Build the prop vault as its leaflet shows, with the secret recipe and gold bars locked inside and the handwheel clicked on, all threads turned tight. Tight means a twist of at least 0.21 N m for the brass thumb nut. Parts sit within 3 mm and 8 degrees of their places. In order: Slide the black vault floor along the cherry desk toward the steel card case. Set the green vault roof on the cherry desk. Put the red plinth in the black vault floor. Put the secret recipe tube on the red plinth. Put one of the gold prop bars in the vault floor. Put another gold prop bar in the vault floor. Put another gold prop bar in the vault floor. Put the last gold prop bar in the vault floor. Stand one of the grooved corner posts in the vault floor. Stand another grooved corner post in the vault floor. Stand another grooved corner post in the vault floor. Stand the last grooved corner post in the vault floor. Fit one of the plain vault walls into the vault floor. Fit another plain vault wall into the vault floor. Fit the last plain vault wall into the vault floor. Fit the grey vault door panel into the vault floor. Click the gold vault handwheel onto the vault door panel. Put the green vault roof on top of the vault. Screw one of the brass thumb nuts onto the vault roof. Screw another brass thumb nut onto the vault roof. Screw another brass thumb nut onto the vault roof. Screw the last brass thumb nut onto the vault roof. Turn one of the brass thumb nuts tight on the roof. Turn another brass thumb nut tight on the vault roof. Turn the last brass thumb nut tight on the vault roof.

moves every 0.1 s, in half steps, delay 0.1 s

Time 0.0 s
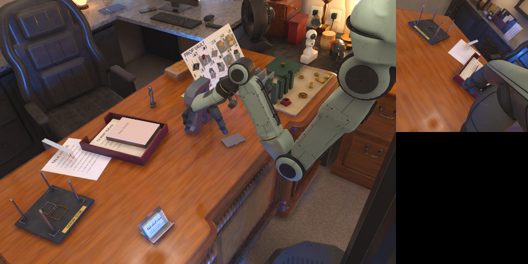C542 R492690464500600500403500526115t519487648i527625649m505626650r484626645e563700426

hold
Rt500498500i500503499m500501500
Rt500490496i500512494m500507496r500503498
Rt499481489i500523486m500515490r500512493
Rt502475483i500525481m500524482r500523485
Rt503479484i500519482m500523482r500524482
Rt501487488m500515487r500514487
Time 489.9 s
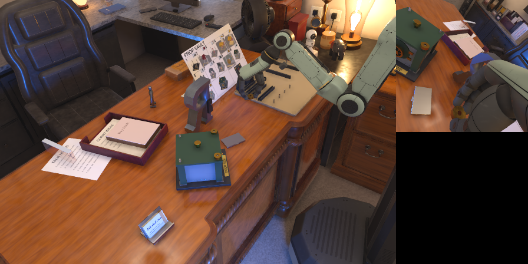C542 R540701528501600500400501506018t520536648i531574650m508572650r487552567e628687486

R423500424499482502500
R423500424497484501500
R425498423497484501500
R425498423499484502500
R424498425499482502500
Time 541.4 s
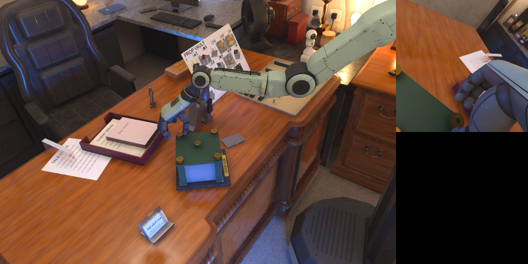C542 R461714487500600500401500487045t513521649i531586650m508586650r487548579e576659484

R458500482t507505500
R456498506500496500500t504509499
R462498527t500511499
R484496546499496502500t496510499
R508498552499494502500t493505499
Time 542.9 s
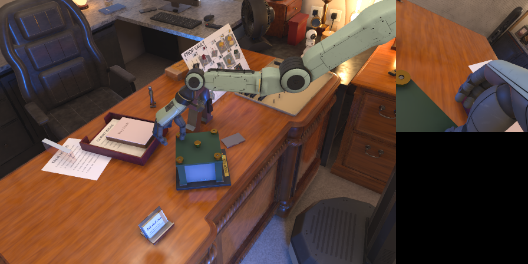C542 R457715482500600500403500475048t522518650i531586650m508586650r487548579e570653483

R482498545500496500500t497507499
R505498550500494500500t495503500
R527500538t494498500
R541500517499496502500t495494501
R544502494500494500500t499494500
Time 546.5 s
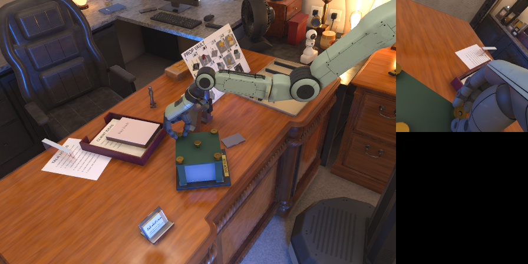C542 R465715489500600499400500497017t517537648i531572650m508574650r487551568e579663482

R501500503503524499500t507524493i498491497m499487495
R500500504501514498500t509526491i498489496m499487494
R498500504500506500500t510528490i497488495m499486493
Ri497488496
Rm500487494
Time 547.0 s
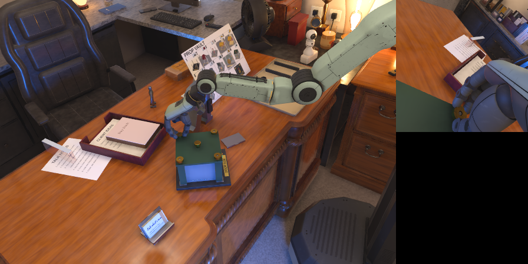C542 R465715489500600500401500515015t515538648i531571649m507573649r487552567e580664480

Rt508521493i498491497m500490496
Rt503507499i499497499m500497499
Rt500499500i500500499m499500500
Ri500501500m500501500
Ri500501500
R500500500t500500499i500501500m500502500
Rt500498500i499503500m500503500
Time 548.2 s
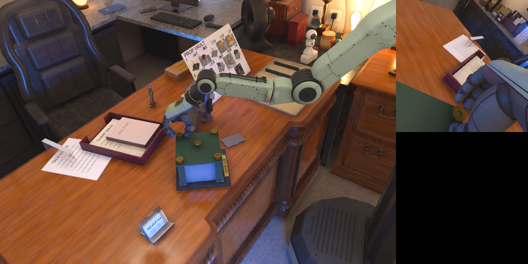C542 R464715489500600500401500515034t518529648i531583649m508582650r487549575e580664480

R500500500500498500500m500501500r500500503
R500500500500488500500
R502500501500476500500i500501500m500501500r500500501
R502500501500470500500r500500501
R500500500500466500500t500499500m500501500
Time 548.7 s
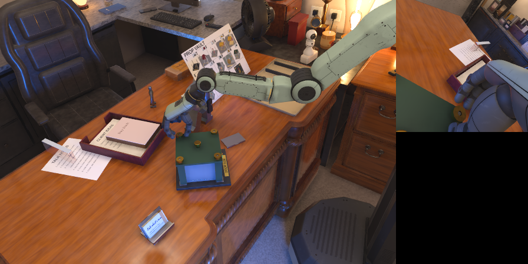C542 R464715489500600500400500503035t519529648i531583649m508583650r487549579e580664481

R500500500500464500500
R500500500500464500500i500501500m500501500
R500500500498470499500
R501500503498476499500
hold
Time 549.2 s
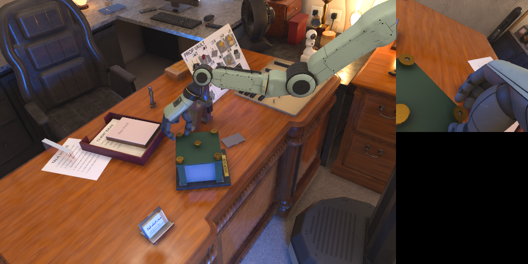C542 R464715489500600500404500472037t519528648i531584649m508584650r487549580e577660485

R499500502500496500500
hold
Rt500502500i500498500m500497500
R501500498t500504500i500496500m500495500
hold
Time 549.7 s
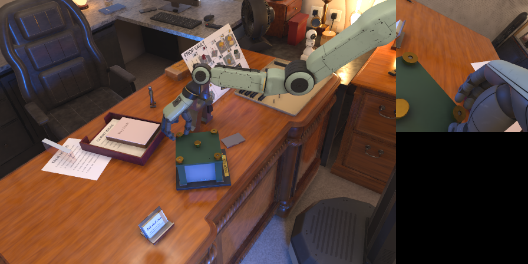C542 R464715489500600500405500468035t519529648i531584649m508583650r487549580e576659487

Rt500503500i500496500m500495500
Rt500503500i500496500m500495500
Rm500495500
Rt500503500i500496500m500495500
Rt500504500i500496500m500495500
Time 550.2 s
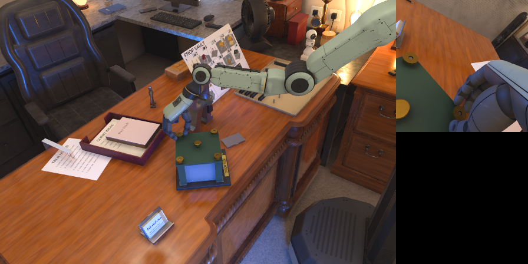C542 R464715489500600500405500469024t519533648i531577650m508575650r487549580e576659486

Rt500499500m501500500
Ri500496500
Ri500496500m500501499
Rt501506499i499499500m500496499
Rt502519495i498494497m499490496r500500497
Rt503530490i497488495m499485494r500500496
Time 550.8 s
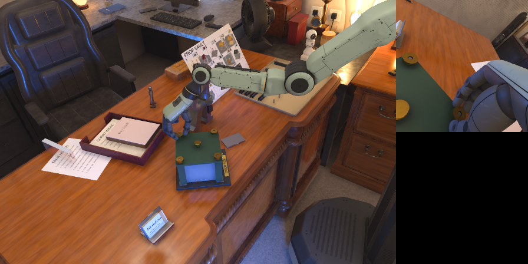C542 R464715489500600500405500469021t520534648i531573650m508574650r487549580e576659486

Rt503529490i498487495
Rt502521494i499490497m499489496r500500497
R500498500500504500500r500500497
R500500500500512500500t501521494r500500497
R500500500500520500500m500489495r500500497
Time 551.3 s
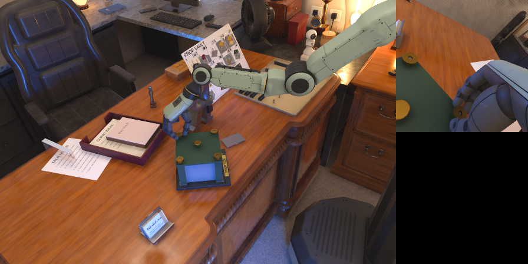C542 R464715489500600500404500471018t520536648i531573649m508573650r487549574e576659486

R500500500500522500500i498491497r500501497
R501500503500522500500
R500500504500522500500r500501497
R500500504500524500500t504522493m499486494r500501497
R501500503500524500500t505525491i498490496m499485493
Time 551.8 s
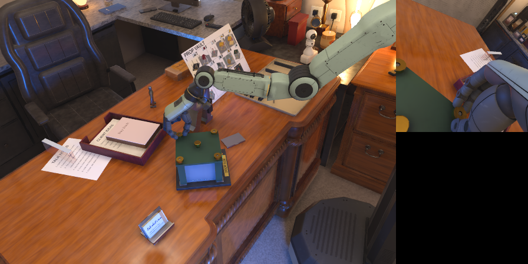C542 R464715489500600500400500491017t517536648i531572649m508574650r487550569e579662484

R501500503500522500500t506528490i498489496m499483492r500502499
R501500503500520500500t507529489i498488495
R498498504502514501500t508529489m499483492
R499498502
R499498502500502500500
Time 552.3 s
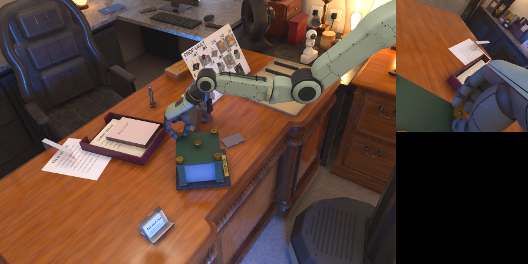C542 R465715489500600500400500508015t516538647i532571649m508573649r487552568e580664481

hold
Rt510528490i496488496
R497498501500504500500
R497498501500508500500
R499498502500512500500
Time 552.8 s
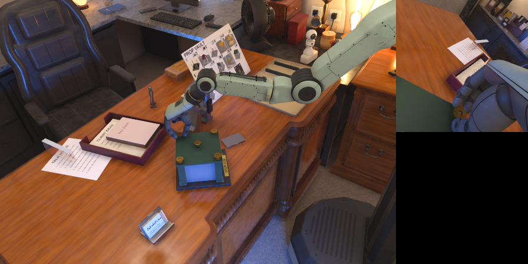C542 R465715489500600500400500510016t517537648i531572649m508573649r487552568e580664481

R500500500500514500500
R500500500502514501500
R500498500502514501500
R499500502500514500500
R499500502500514500500
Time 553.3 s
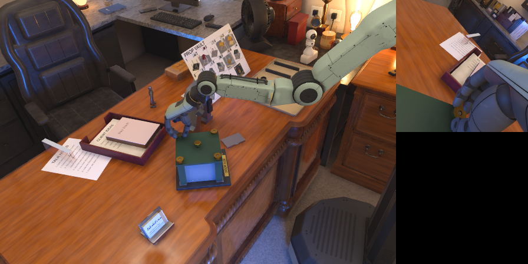C542 R465715489499600500402499522016t518537648i531572649m508573649r487552568e581664479

R499498502500514500500
R499498502501514498500t510529489
R499500502501514498500
R501500503500514500500
R501498503500512500500
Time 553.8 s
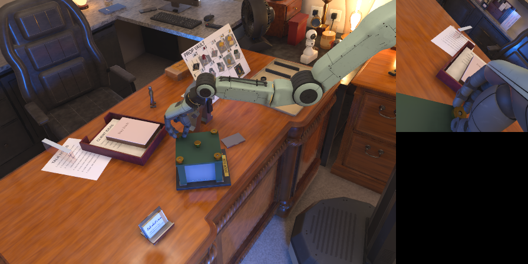C542 R464715489500600500406500533016t518537648i531572649m508573649r487552568e580664477

R499500502500506500500
hold
hold
R499500502500506500500
R500500500500512500500
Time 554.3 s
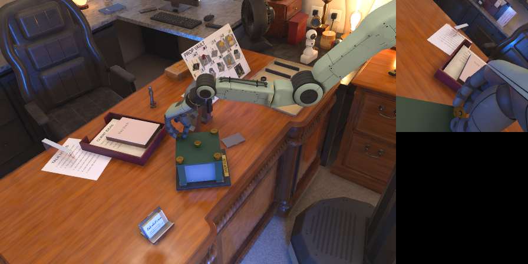C542 R464715489500600500407500537016t519537648i531572649m508572649r487552568e580664477

R500500500500514500500
R501500503500514500500
R499500502501514498500
R499500502501514498500
R501498503500516500500
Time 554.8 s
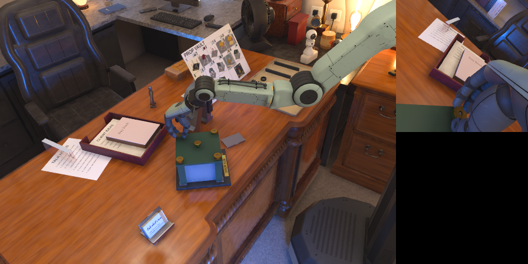C542 R464715489500600500412500548016t517537648i531571649m508573649r487552568e579663475

R501498503500516500500
R501500503500514500500
R501498503502514501500
R501498503501514498500
R501500503501514498500
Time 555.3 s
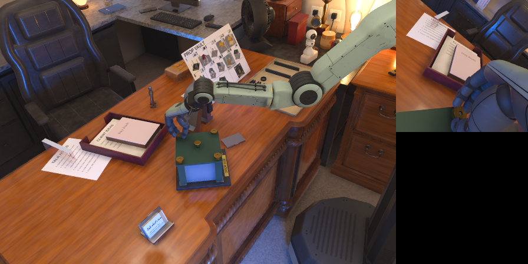C542 R464715489499600500418500557016t518537648i531572649m508573649r487552568e578662474

hold
R501498503500504500500t511530489
hold
hold
R501500503500508500500
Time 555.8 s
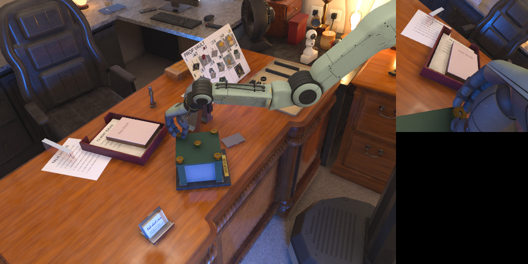C542 R464715489500600500421500562016t518537648i531571649m508573649r487552568e577661473

R501500503500512500500
R501500503500514500500
R501500503500516500500
R501500503500516500500
R503500504501516498500
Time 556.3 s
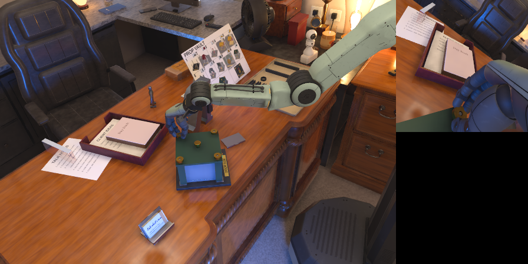C542 R464715488499600500428500570016t517537648i531571649m508573649r487552568e576660472

R503500504501516498500t513530489m498482492
R502500505500516500500
R502500505500516500500
R502500505501516498500
R502500505501516498500
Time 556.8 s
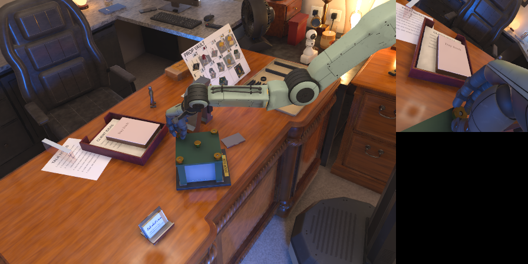C542 R464715488499600500437500578015t517537648i531571649m506573649r487552568e573658470

R502500505500514500500
R503500506500510500500
Rt515531488m501484492
hold
hold
R503500504t508516496i498494498m500491497
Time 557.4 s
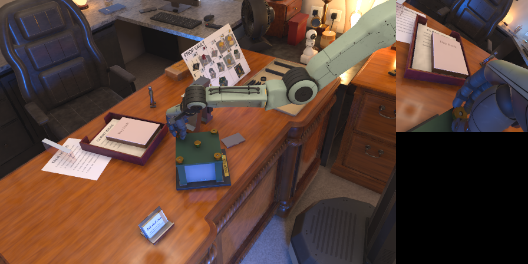C542 R464715489499600500442500582016t516537648i531571649m507573649r487552568e572656470

Rt499500500i500499500m499500500
Ri500500499
R502500501t500500499i500500499m499501500
Ri499500500m500502500
Rt500500499i500501500m500502500
Rt500496500i500504500m500505500r500500501
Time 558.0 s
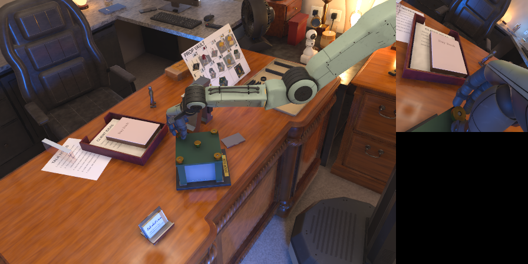C542 R464715489500600500444500583020t516534648i532573649m506574650r487552568e571655470

Rt502493500i500510500m500508500r500498505
Rt503494501i499510501m501508500r500497508
Rt503497501i499506501r500497508
Rm501502500r500499506
Rt501501500r500500504
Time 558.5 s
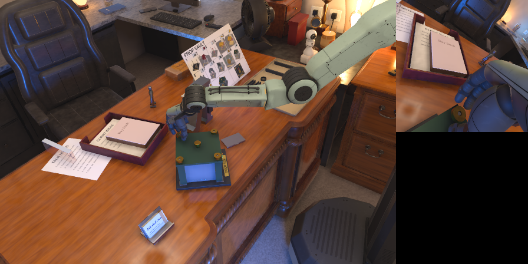C542 R464715489500600500444500583037t518527648i531584650m507583650r487549576e571655469

R500494500m501500500
R500482500t501501500
R502474501
R504474500500498500500
R513478500500490500500
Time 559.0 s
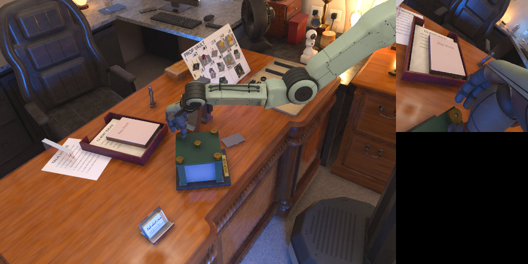C542 R465711489500600500443500582036t519529649i531584650m508583650r487549579e572656469

R529478502500478500500
R541484504499470497500m500501500
R546488507498468499500
R547496505500468500500
R546500502500466500500
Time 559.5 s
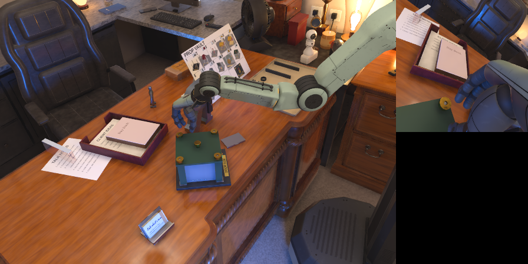C542 R474706490500600500426500567036t519529649i531584650m508584650r487549579e582666472

R546500502500464500500t500499500i500501500
R546500502500466500500
R546500502499466497500
R546502504499466497500
R546506504498466499500m500501500
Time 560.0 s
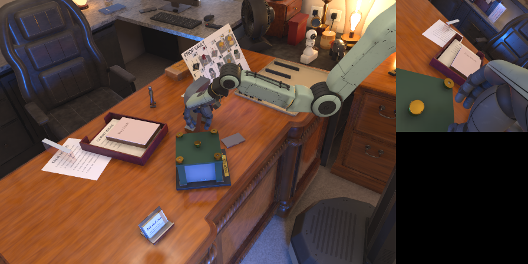C542 R487706490500600501408499539037t519528649i531585650m508584650r487549579e597676476

R546510504498468499500
R544518503500470500500
R539530503500472500500
R528534504498478499500
R515532501
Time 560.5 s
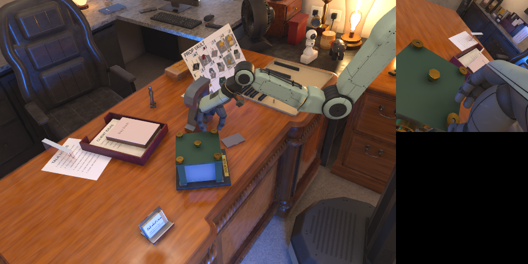C542 R498711490499600501401499511038t519528649i531585650m508585650r487549579e609681478

R504522500499496497500
hold
R500502500500500500500
hold
hold
